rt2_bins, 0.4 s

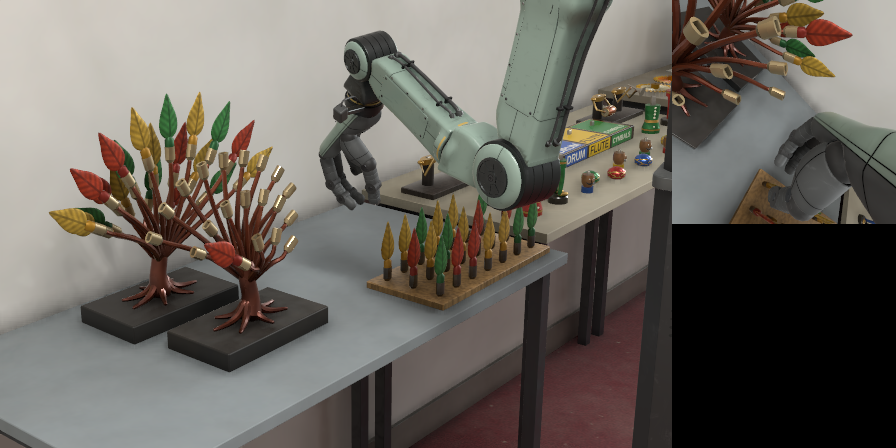R 495 -211 193, -34 -13 -93, 91 -29 -29, 28, tips 19 33 148, 31 79 149, 8 80 150, -13 48 80. Camera -335 1429 780, 45 -83 -33, -88 -47 -1

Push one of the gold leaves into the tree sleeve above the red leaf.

0 120 85 106 150 80 139 193 128 128 128 128 128 128 128 128 128 128 128 128
